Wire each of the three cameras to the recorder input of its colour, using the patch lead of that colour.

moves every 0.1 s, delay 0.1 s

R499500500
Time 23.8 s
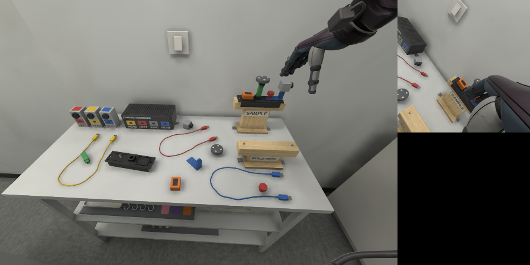C542 R560535341500600500478500597081t513490603i518589604m503590605r489590602l476588586e600508263 E487542

hold
Ri501500500r500491501l500498501
Rm501500500r500464495l502480506
Ri502500500m502500500r502446473l505455497
Rr502457456l506449473
Rl503468461
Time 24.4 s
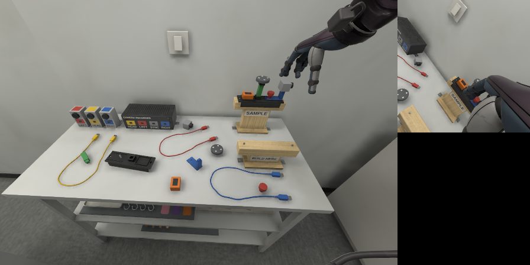C542 R560535341500600500478500597081t513490603i519589604m504590605r490553596l478565591e600508263 E487542

Rl502490471
Rl500500486
Rt500501500i500499500m500499500r500501496
R502500502502500500500t500512501i500485501m500488500l500500497
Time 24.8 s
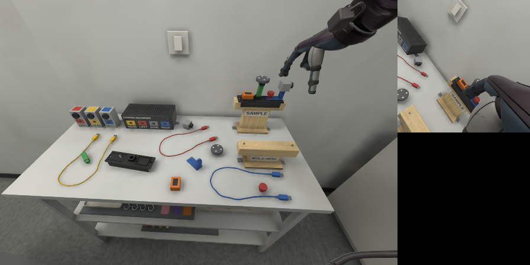C542 R560535341500600500478500597081t513489603i520589604m505590605r491533559l482532553e600508263 E487542

R507502506505499501500t500512501
R516505513510499503500t500513501i500489500m500488500
R525508521516498505500t500506500m500495500r500500499
R534508530523498507500t500502500i500499500m500499500
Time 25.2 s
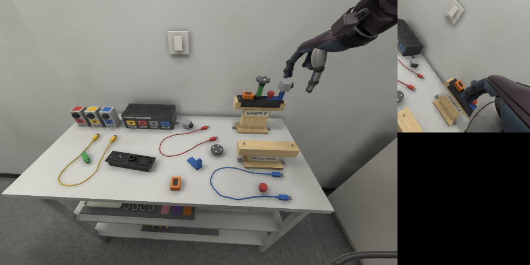C542 R564536344498600506477494597062t513502605i520574605m505578605r491534556l482532550e603512263 E487542

R541507537529499508500t500506500i500497500m500498500
R546502541534502508500t500501500i500499500m500499500
R549497543537505508500t500507500i500497500m500496500r500500499l501500499
R552493541537508508500t500499500i500501500m500498500r501500500l501500500e501580516
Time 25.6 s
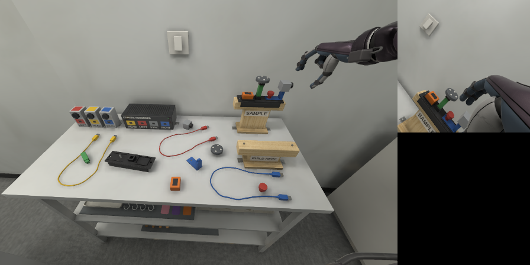C542 R578538358488591541478458588054t513507605i520572605m505575605r491534555l482532550e612535264 E487542

R557492540536511509500t500498500m500499500e494566516
R562492535534515509500e490551516
R565494531533518508500r499500500
R566501527531521509500r499500500
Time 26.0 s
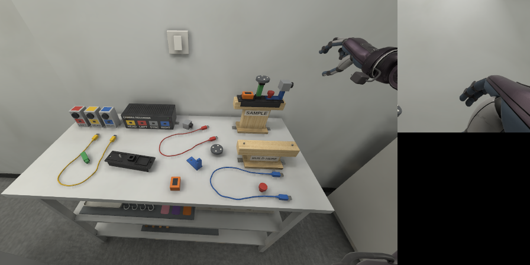C542 R600534375486560578495420560054t513506605i520573605m505573605r492534555l483532550e611560269 E487542

R565507524529524510500
R560515519527526511500
R552524516524529512500
R540532511520530513500
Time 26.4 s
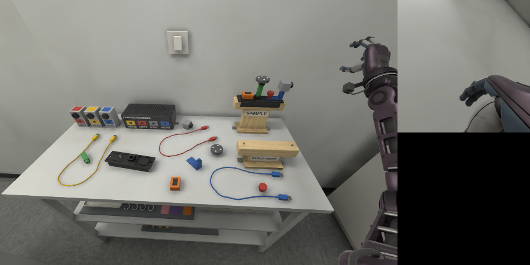C542 R625535385507525596520405523055t513506605i520573605m505573605r491534555l482532550e602576280 E487542

R529539507517531515500
R517544502514533517500
R505547497511533519500
R493548490507533522500
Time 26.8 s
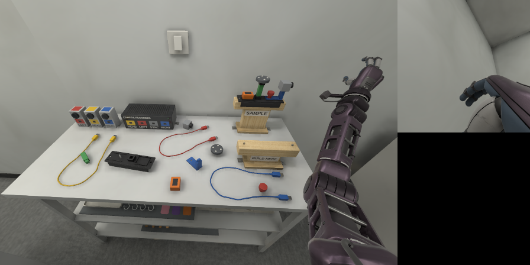C542 R639548388542507591539409489055t513506605i520573605m505573605r491534555l482532550e576589299 E487542

R486546482504533523500e432491528
R480544475502532525500
R477541467500531527500
R474538460499529529500
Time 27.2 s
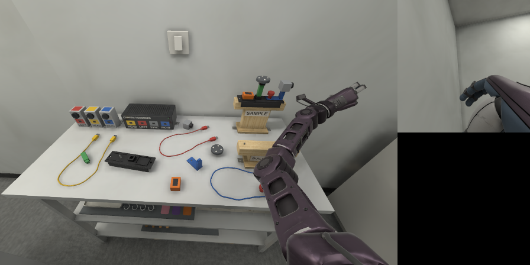C542 R636567382572518567554424463055t513506605i520573605m505573605r491534555l482532550e549587310 E487542

R472536453498528531500
R471533447498526532500
R470531442498525533500e458465505
R469527438499524533500
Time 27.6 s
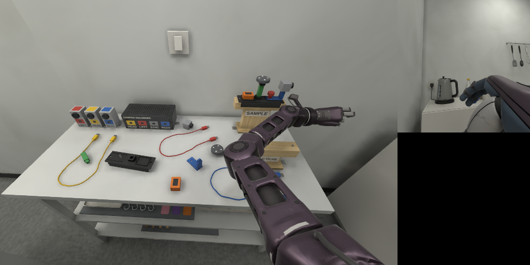C542 R625581365578549539562446443055t513506605i520573605m505573605r491534555l482532550e527576314 E487542

R468525435499523534500
R467520434500521534500e476448502
R467516436502519533500
R469512444503516530500
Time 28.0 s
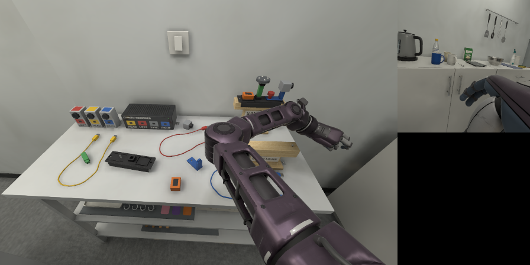C542 R613592341558579518561472426055t513506605i520573605m505573605r491534555l482532550e514561315 E487542

R473508454503513525500e505426497
R478505466503509520500e513429496
R484502478503506514500e513447495
R491501486502504508500e507478497
